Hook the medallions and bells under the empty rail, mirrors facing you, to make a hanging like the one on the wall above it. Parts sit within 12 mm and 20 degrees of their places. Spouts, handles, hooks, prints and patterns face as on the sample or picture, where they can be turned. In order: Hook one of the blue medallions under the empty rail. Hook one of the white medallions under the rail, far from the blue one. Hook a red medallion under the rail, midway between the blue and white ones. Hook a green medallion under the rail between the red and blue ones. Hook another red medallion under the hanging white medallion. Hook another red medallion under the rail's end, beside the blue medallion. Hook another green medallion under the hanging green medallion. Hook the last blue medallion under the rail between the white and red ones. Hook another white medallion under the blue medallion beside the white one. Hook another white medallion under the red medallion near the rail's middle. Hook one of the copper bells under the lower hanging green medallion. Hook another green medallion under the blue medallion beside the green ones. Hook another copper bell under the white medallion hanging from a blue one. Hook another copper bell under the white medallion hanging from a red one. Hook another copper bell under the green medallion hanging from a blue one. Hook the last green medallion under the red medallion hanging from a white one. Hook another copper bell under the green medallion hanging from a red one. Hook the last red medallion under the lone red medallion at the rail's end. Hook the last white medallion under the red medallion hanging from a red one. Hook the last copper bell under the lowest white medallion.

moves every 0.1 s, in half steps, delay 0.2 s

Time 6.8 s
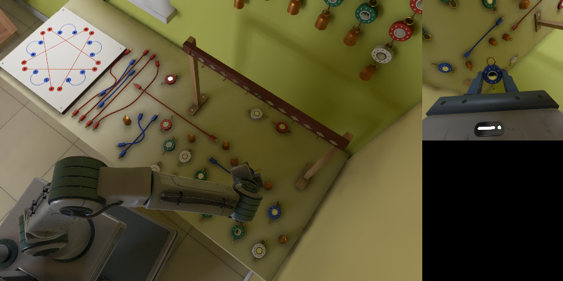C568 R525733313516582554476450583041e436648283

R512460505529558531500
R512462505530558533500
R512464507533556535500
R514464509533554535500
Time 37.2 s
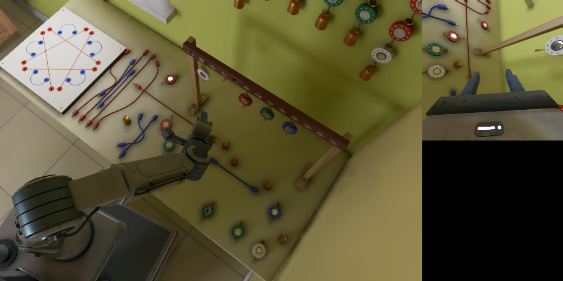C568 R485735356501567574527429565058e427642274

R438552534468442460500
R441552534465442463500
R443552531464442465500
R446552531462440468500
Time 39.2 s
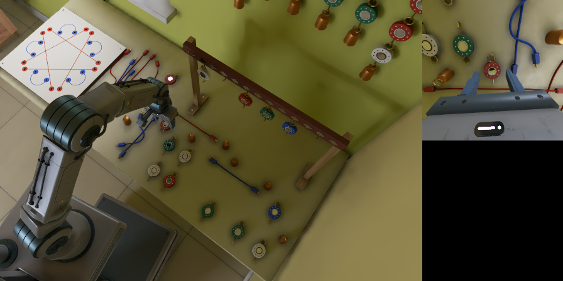C568 R455778374500600500414500551058e426656320

R500514500500500500480
R500506500
hold
hold
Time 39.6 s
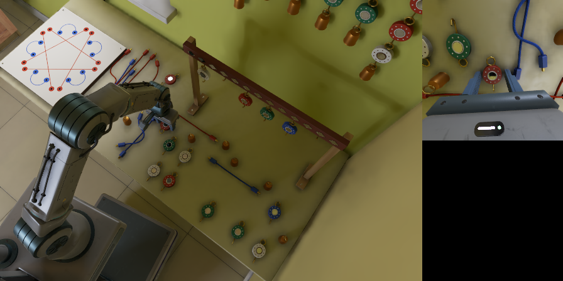C568 R455781374500600500414500551040e427658322

R500500500
R500488500500500500496
R501472498501500498500
R505448497509494492500
R509434495517482486500
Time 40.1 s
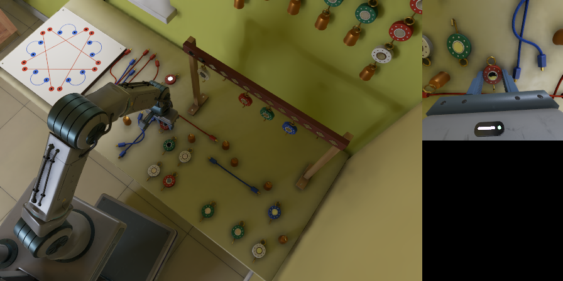C568 R455779374500600500414500551041e426656320

R514432493522462477500
R515438492524446471500
R515444492521438465500
R516448493519436461500
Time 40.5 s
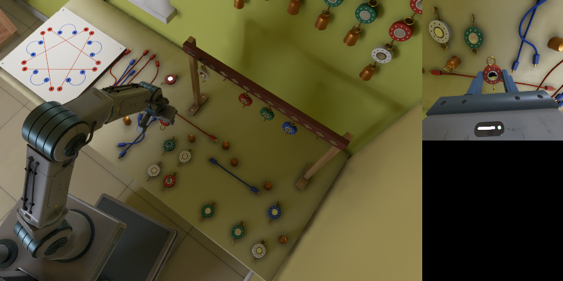C568 R457765373514598517404508528041e419646308

R518452494514438457500
R519454493511440455500
R516458493508444452500
R516460493506448453500
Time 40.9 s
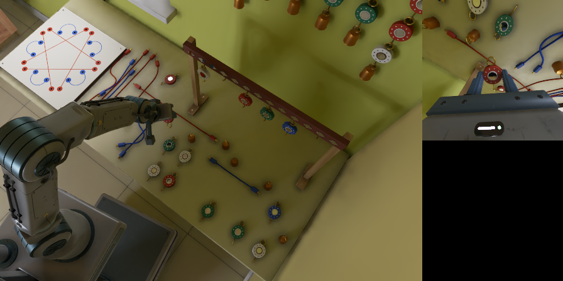C568 R461754371530587538408537486041e411639298

R514464496502454457500
R515468494501462462500
R515472494501466462500
R518468494497462453500e473496504
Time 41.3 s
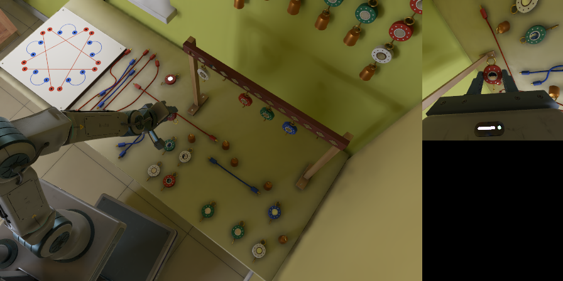C568 R463748370539576552432561461041e402637298

R521464494495458444500e482498500
R522462492491458438500e485498503
R522462492488458436500e486500507
R522462495485462433500e491502511
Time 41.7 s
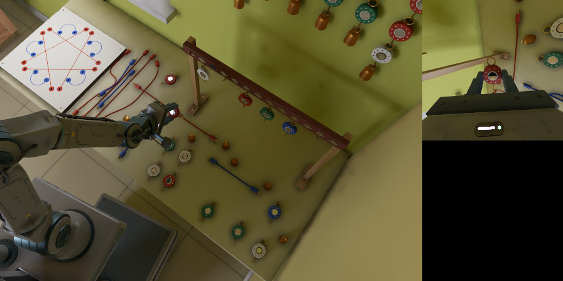C568 R468739368548559564478579443041e395636299

R524464496484464432500e496504515
R525464498480466434500e497506519
R524464499477468434500e496506520
R526466500470470436500e496506515
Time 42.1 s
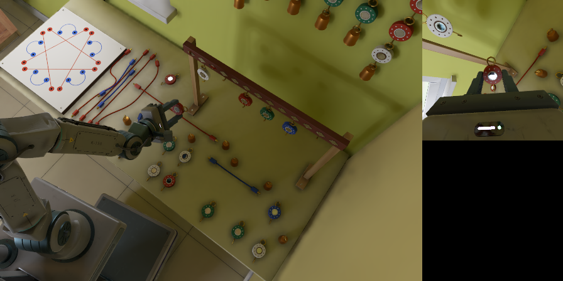C568 R473731368555542573533569435041e394636302

R527470502463472438500e495504509
R530470507460472441500
R534474512459474443500
R535484521468480458500
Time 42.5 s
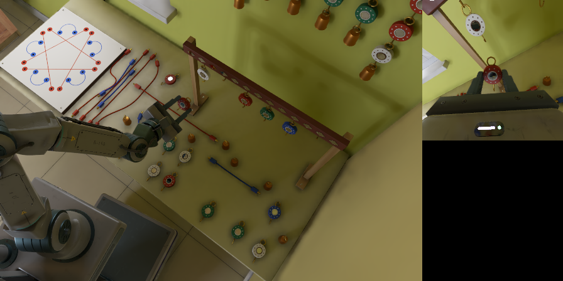C568 R478725368556535575571527435041e392637304

R534494528481490476500
R523498519492496491500
R509500508
hold
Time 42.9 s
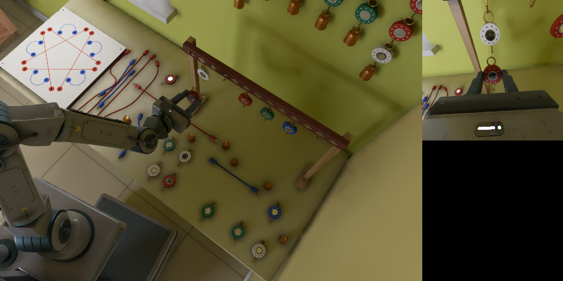C568 R485722373556535575580500440041e393640310

hold
R510496510497500500500
R519492518495500503500
R522496521
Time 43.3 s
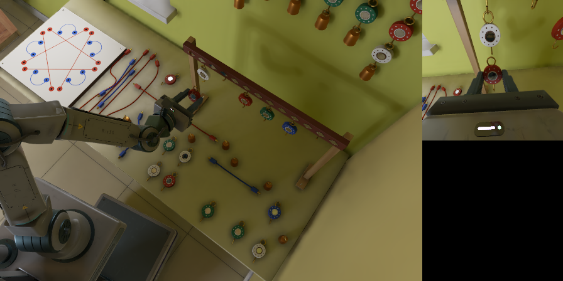C568 R486722374556535575580500440041e393640310

R519500521500500500500
R516506521509500492500
R515510520519500487500
R513514516525500482500
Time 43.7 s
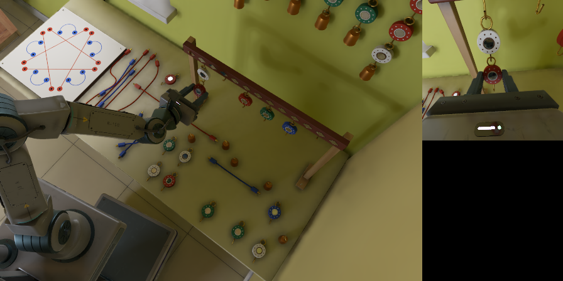C568 R490722379556534575580500440041e395642315

R511516512528500479500
R510514510526502478500
R508510509525502479517
R505506504516500487500
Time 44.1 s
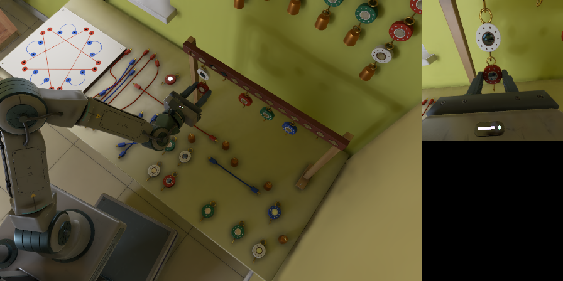C568 R492725381559514579580500440041e398650327

hold
hold
R497498497
R486500483
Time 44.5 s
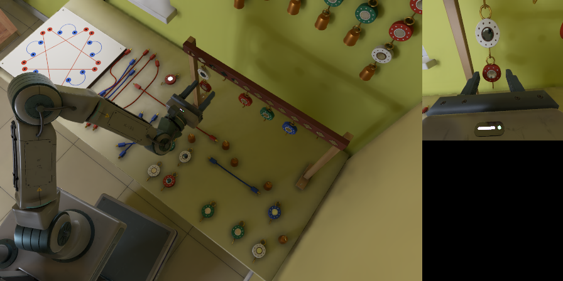C568 R493726382560502580580500440058e401657335

R470500467502500501500
R449510473503500503500
R436524496504500508500
R435536532499500517500
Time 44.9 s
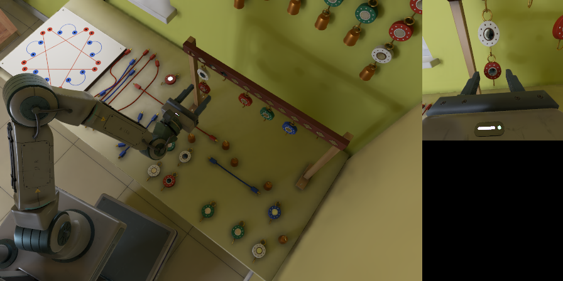C568 R488726378560502580580501440058e400656333

R444544558491502526500
R455544567482502534500
R462542562475502536500
R468538557471504538500
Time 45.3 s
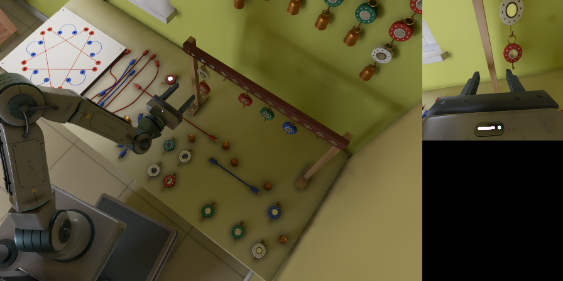C568 R474735387559518579578512439058e391653332

R470536555469504537500
R473536551468504536500
R476536548468506536500
R477536546468506536500
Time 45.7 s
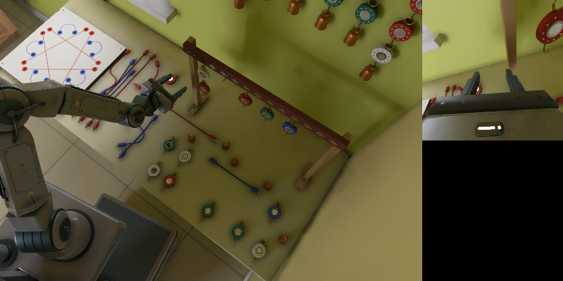C568 R467743399552549570572518433058e388649327

R479536545468506533500
R483536543468506533500
R483536543468508533500e603524495
R482534540466508532500
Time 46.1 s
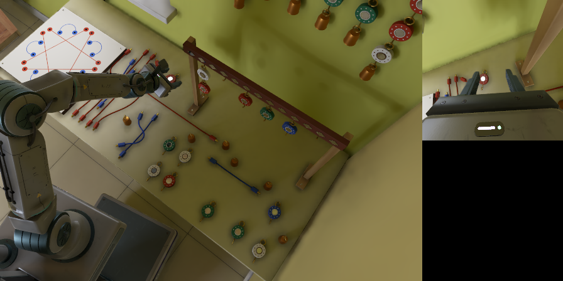C568 R463751409540576552564518426058e403649324

R475538539466506532500
R479540537466506532500
R483542536466506532500
R483544533464506530500
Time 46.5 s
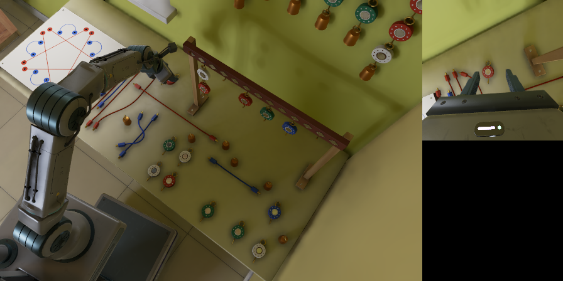C568 R459759418523593529556512418058e418660330

R485546527466506529500
R492540516472504524500
R495532509480500517500
R496516502
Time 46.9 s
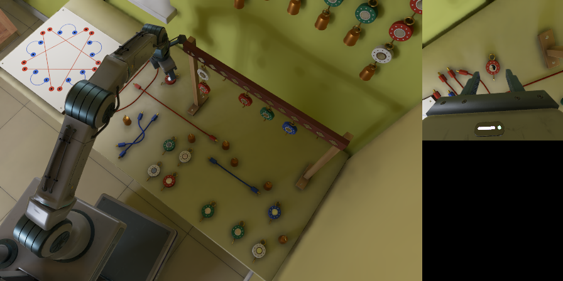C568 R457767423505600507552503414058e425675341

R497506500496500502500
hold
hold
R501524496
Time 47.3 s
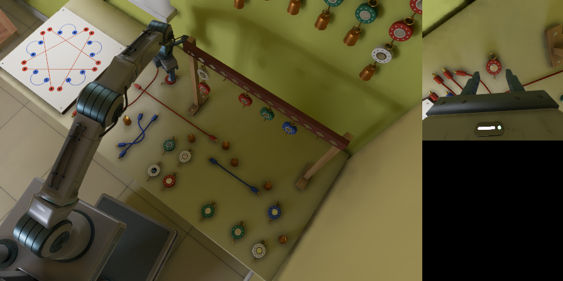C568 R456770424500600500552500414058e427685346

R500544490
R501550493
R500538497
R500524500
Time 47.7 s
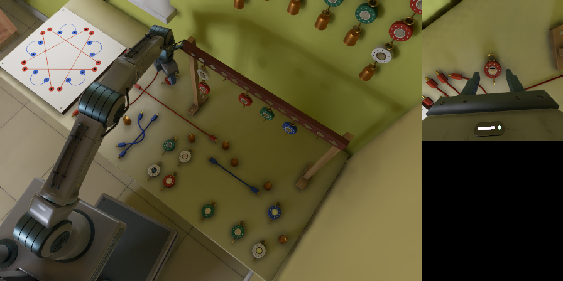C568 R456778423500600500552500414058e428687346

R500514500501500498480
hold
R500500500500500500500
R500500500
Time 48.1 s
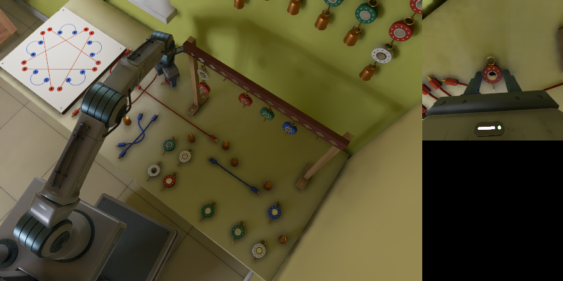C568 R456781423500600500552500414041e428688347

R500498500
R500486500500500500496
R498472496
R489454473501500498500
